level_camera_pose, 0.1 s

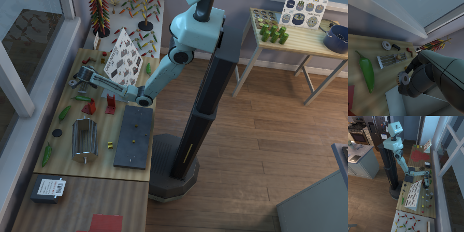R -331 1240 1074, 29 94 16, -47 -1 88, 26, tips 19 24 149, 20 86 150, 8 53 78, -14 50 70. Base. Camera 1352, 12 81 57, 99 -15 0
R417810519529594516453499588026t500500500i500500500m500500500r500500500 B500500500

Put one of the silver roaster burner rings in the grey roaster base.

R424803509527594521437500578011t502526494i503475493m500501498r500501498
